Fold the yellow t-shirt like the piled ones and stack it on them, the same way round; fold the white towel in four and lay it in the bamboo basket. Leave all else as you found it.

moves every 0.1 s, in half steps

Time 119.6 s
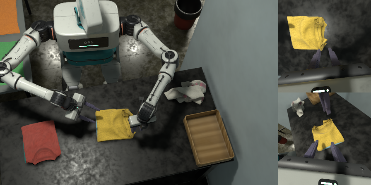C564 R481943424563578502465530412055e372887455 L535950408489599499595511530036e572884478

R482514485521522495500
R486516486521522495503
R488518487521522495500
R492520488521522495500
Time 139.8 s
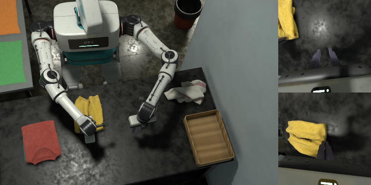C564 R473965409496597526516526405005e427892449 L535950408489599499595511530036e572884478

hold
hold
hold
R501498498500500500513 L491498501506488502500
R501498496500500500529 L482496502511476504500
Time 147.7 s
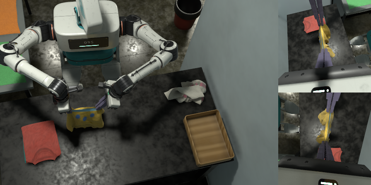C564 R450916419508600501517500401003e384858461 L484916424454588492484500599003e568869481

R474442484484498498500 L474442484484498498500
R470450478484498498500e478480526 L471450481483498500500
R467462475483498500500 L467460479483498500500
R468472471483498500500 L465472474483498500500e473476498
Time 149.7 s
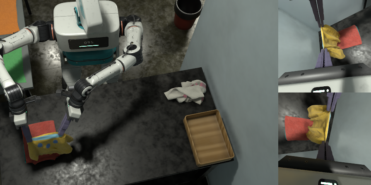C564 R411900375513588453523452415003e365864468 L444900384460575448478548585002e525863470

R477502464490498498500 L477502464490498498500
R479502464490498498500 L479500464490500498500
R480502463490500498500 L481502465489500500500
R482504463493500497500e504504495 L485504467491500501500
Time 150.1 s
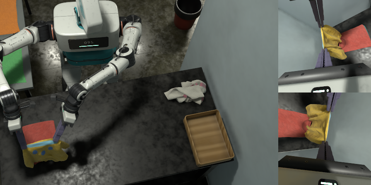C564 R406901366515584447523445420003e365866467 L439901375461571442478554581002e516867469

R487504467493500497500 L487504467491500501500
R488502470492500499500 L486504469491500501500
R489504472494500500500 L489504472492500499500
R494502483496500499500 L495502485
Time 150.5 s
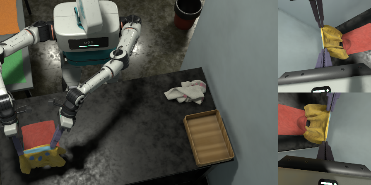C564 R403902360516581444522442422003e366868465 L436902369460568438478558578002e509872468

R498500495
L500498500
hold
L500500500
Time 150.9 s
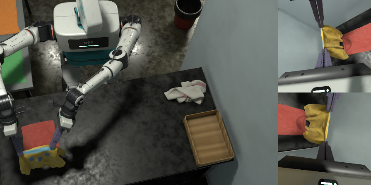C564 R403902359516581443522441422003e366868465 L436902369460568438478559578002e508872469

R500500500
hold
hold
hold
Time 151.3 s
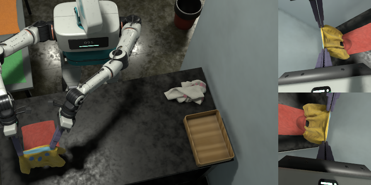C564 R403902359516581443522441422003e366868465 L436902369460568438478559578002e508872469

hold
hold
hold
hold
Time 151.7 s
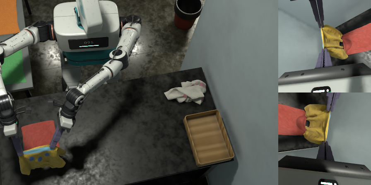C564 R403902359516581443522441422003e366868465 L436902369460568438478559578002e508872469

hold
hold
hold
hold
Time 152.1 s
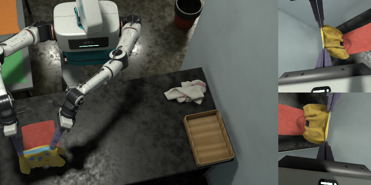C564 R403902359516581443522441422003e366868465 L436902369460568438478559578002e508872469

hold
hold
hold
hold
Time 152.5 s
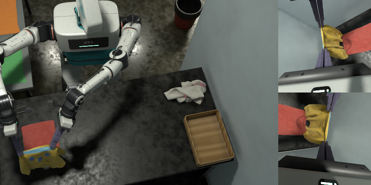C564 R403902359516581443522441422003e366868465 L436902369460568438478559578002e508872469

hold
hold
hold
hold
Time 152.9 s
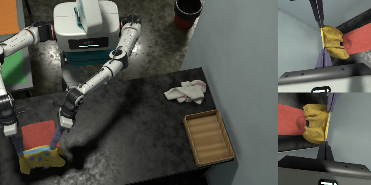C564 R403902359516581443522441422003e366868465 L436902369460568438478559578002e508872469

R502500490496500500500 L502498488496500500500
R506502479490498498500 L506500479489500500500
R507506475489500496500 L506504477487500500500
R505506476489500496500 L506506477488500498500
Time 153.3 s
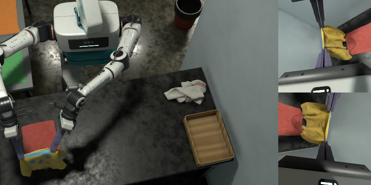C564 R404903355518577438521436426003e365869465 L437902365460563433478564574002e510873468

R505508476488500498500 L506510477489500496500e500502500
R506512477488500498500 L506512477489500496500
R506516479489500496500 L506514477489500496500
R505520481489500496500 L506520479488500498500
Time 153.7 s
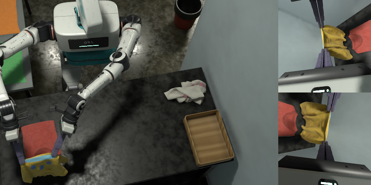C564 R406906350520571432520429432003e364872464 L438906360462559428480570568002e509875467

R504526482490500498500 L505524481488500498500
R503530486492500499500 L505530487493500497500
R499530497494500498500 L503530499496500499500
R495528513 L497528514
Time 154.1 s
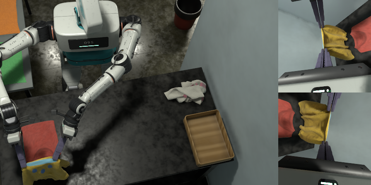C564 R406913349521567429519426436003e362875464 L439912358463555426481574564002e512877466

R494524523 L494522523
R491518529 L491518529
R490516533 L490516533
R489514536 L491516535e509468510
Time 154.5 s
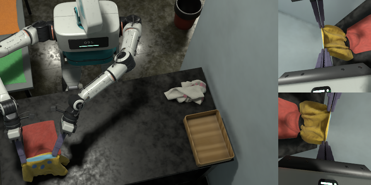C564 R404917355521567429519426436003e355877469 L437916365463555425481574564002e516873467

R489516536 L491516537e507468511
R491516537 L491516537
R491518535 L491518537
R489520534 L491520537
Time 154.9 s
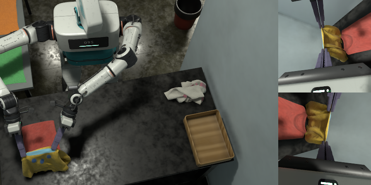C564 R402920362521567429519426436003e349879475 L435920372463555426481574564002e517867469

R489520534 L491520535
R489522534 L489522534e509502499
R489522534e479508527 L489522534
R489522534 L491524535
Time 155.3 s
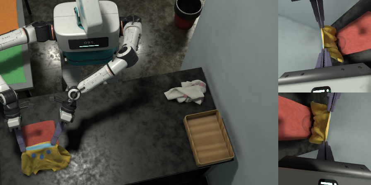C564 R400925370521567429519426436003e344882481 L433925380463555426481574565002e518866469

R489524534 L491522535
R489528534 L490524533
R490528533 L490526533
R490526533 L489526534
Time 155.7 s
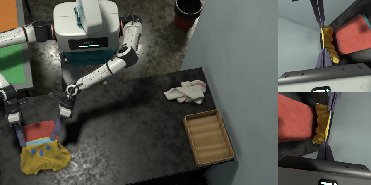C564 R397931379521567429519426436003e339886487 L430931388463555426481574564002e518866470

R490526533 L490526533
R490526533 L490526533
R491526531 L490526533
R491526531 L493528531
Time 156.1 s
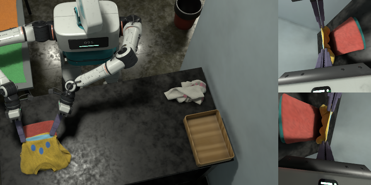C564 R395937386521567429519426436003e336890493 L428936395463555426481574564002e518867469

R491526531 L493528531e490504498
R491526531 L491526529498500499500
R491526529498500499500 L491524529
R491526529 L491526529498500499500
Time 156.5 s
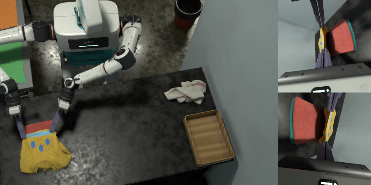C564 R393943393521566428519425436003e333894499 L426942402463555425481575564002e516869468

R491524529498500499500 L491524529
R492524527 L491524529498500499500
R493524525498500499500 L492524527e492522493
R493524525 L495524526498500499500e498532489
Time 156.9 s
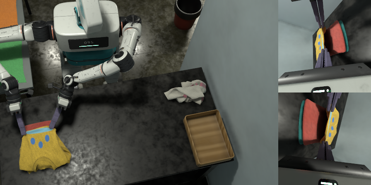C564 R392948399521565427518424437003e331899505 L424948408463554424482576563002e514873467

R493524525498500499500 L493524525496500499500e497528490
R491522524 L493522525e491522495
R491520524 L493520525e494526493
R494520523 L495520524e502534490
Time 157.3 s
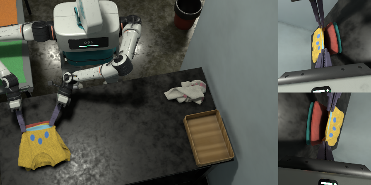C564 R390953404521565427518424438003e330902512 L423952414463553424482577562002e513879465

R494518523 L494518521e498528493
R494516521 L495516519e493518497
R494514521 L494514521e494516498
R492514521 L494514521e495524496
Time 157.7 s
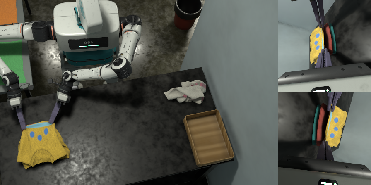C564 R389956408521565427518424438003e329905517 L422956417463553423482577562002e512884464

R493512519 L494512521e500522496
R494510517 L495508519e497520497
R496506511 L497510514e496514499
hold
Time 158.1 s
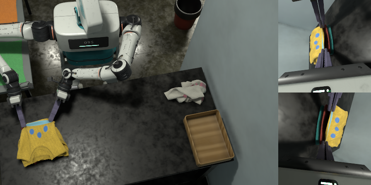C564 R388958412522564427518424438003e329907522 L421957421464552423482577561002e512888463

R500502500 L499506502
hold
hold
hold
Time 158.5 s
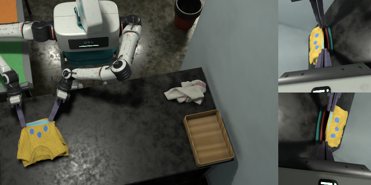C564 R388958412521565427518424438003e329907521 L421957421463553423482577562002e512888463

hold
hold
R500488494502502501500 L502490494504500500500
R502474488506502502500 L504478489510500502500
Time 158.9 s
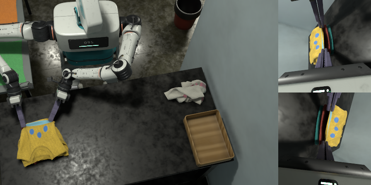C564 R388957411521565427518424438003e329906521 L421957421463554424482576562002e513887463

R504466484509500503500 L503470486512500502500
R504464482509500503500 L504464484510500502500
R504462482509500503500 L506460485509500503500
R504460484509500503500 L506460483509500503500
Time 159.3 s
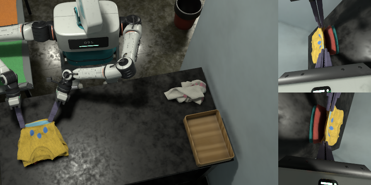C564 R389948407519572433520430431003e329902513 L422948417462560429480569569002e518883464

R504458484509500503500 L506460483510500502500
R504458482509502503500 L506458483510500502500
R505456481509502503500 L505454481509500503500e517472506
R505452481509500503500 L505452481511500504500
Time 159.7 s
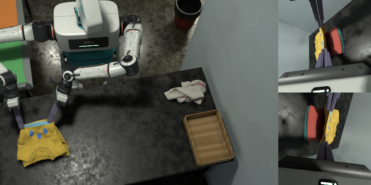C564 R390939404517576438521435427003e331897504 L423940414461564434479564574002e522877465

R505450481510500502500 L505450481511500504500
R506448479512500502500 L508450479509500503500
R507448481511500504500 L507448481509500503500
R506446485509500503500 L506446485512500502500
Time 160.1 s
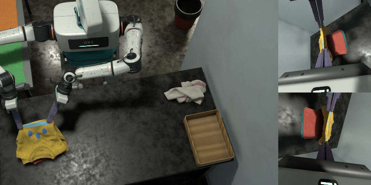C564 R392927399516582445523443421003e335889495 L424927409459569440478556580002e525873466

R505444491511500504500 L505444491512500502500
R508442496513500505500 L510442497512498502500
R514438503514500503500 L516436504514498503500
R519434507515500501500e532452471 L521434508516500504500e511476511
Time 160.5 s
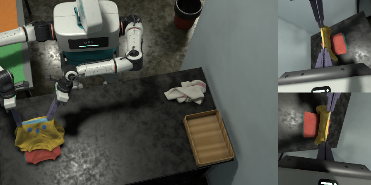C564 R394913399514588454524452416003e340881487 L427913409458574447476547585002e526870467

R524436511515498501500e533450474 L526436510516500502500
R529442513515498499500 L529442513515500501500
R532460516517500500500 L532460516515500501500
R534476519517500500500 L536476518517498500500
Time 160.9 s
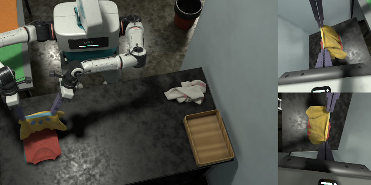C564 R401902403515593466525463410003e348871481 L434902412457579456476537590002e530866469

R538486523515500499500 L539486521517498500500
R543492529515500499500 L543492527515500499500
R549494535515500501500 L549496533515502499500
R553496541515500501500 L554496539515502499500
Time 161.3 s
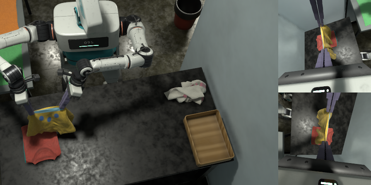C564 R409900408514596475525472407003e354867476 L442901417457583464476527593002e538866470

R555496546515500499500 L555496546515500499500e553498513
R554496550515500499500 L557498549517500500500e556498516
R555496553515502499500 L556498551517502500500
R554498554515502499500e524478494 L556498551515502499500
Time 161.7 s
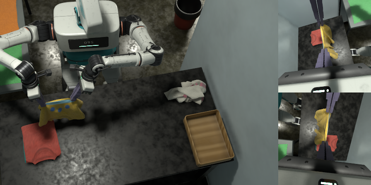C564 R423899421514598487524484404003e359863474 L456900429456586475476515596002e550866473

R551498553515500499500 L553498552515502499500
R549498552515500499500 L549498552516502502500
R545500551517500500500 L546500549516500502500
R541502550517502500500 L544502548517500500500
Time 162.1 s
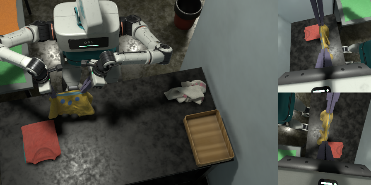C564 R434899432514599498523495403003e364859472 L467899440455588485477504597002e560868477

R541502550515502499500 L541502550515502499500
R541502551515500499500 L541504550515502499500e537508520
R540504553515500499500 L541504551516502502500e538508523
R538506553515502499500 L538504553516502502500
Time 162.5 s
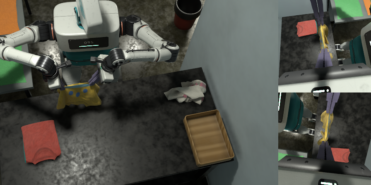C564 R443900444515598509522506403003e369857470 L476900452454589496478493597002e569871481

R536506552515502501500e518490496 L536506552515502499500
R534506553515500501500e518490496 L534508551515502499500
R530506552515500499500e515494495 L530506552516500502500
R525506552517500500500e510498495 L526506550516500502500
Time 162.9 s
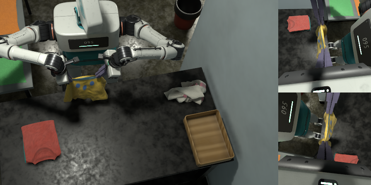C564 R449901454514597519522515404003e373855469 L483902462453588505478483596002e576874486

R520506550517502500500 L522508549515502501500
R517506547515502501500 L518508549514502503500
R514506548513500500500 L514506548514500503500
R510506547515500501500 L510506547514500503500
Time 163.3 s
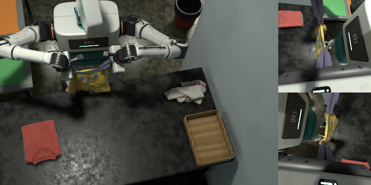C564 R454903466514594530521527406003e374855468 L487903474451586515479472594002e582877490

R507508545515500499500 L507506545515502501500
R505508543515500499500 L505508543515502501500
R504506542515502501500e497500501 L506508543514500503500e517508517
R503506544515502501500 L506506543513500505500
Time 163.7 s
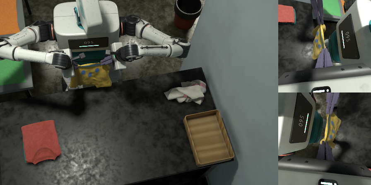C564 R455905475514591539520536409003e374856467 L488905482450584523480463591002e585880493

R502508541513500500500 L502506541512500502500
R499508538513500500500 L499508538512500502500
R498506535513500500500 L499508536512500502500
R499506532510502502500 L501506532512500502500
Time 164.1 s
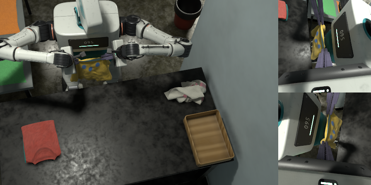C564 R455906484513586548519546413003e373858467 L488907492448580531481454587002e588882495

R499504519 L499504519
hold
hold
hold
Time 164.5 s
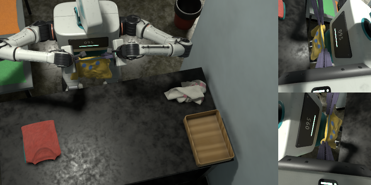C564 R455907486513586549519547414003e373858467 L488907493448579532481452586002e588883496

hold
hold
hold
hold
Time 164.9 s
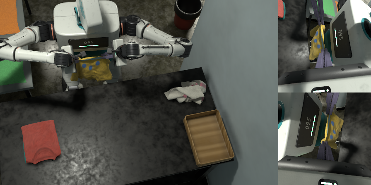C564 R455907486513586549519547414003e373858467 L488907493448579532481452586002e588883496

hold
hold
hold
hold
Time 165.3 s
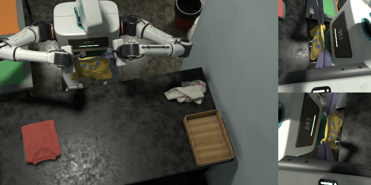C564 R455907486513586549519547413003e373858467 L488907493448579532481452586002e588883496

hold
hold
hold
hold
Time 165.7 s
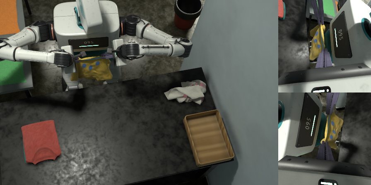C564 R455907486513586549519547413003e373858467 L488907493448579532481452586002e588883496

hold
hold
hold
hold
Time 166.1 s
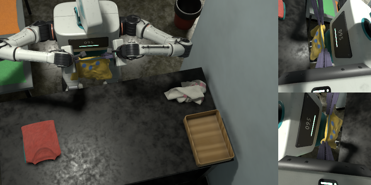C564 R455907486513586549519547413003e373858467 L488907493448579532481452586002e588883496

hold
hold
hold
hold
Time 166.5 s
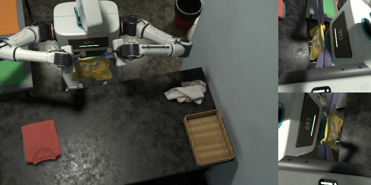C564 R455907486513586549519547413003e373858467 L488907493448579532481452586002e588883496

hold
hold
hold
hold
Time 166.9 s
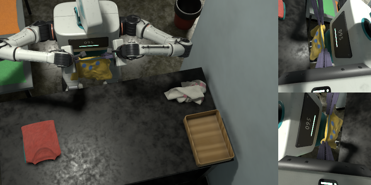C564 R455907486513586549519547413003e373858467 L488907493448579532481452586002e588883496

hold
hold
hold
hold
hold
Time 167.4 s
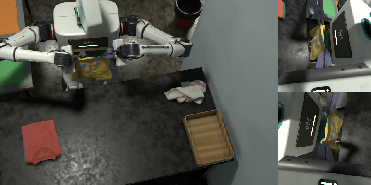C564 R455907486513586549519547413003e373858467 L488907493448579532481452586002e588883496

hold
hold
hold
hold
hold
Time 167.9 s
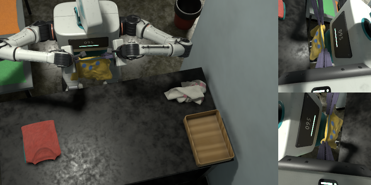C564 R455907486513586549519547413003e373858467 L488907493448579532481452586002e588883496

R499512502503498499500 L501510503
R499524504 L501522503498500499500
R497530501 L502528501
R498532499e494506498 L502532501
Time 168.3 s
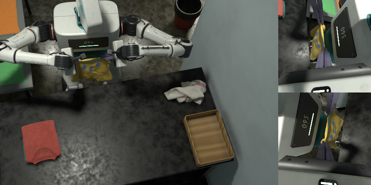C564 R455912486514585550519548414003e372861466 L488912494448579532481453586002e589885497

R500534500 L499536502
R500536500 L500538500
R501540498 L501540498e506512507
R500542494 L502542494
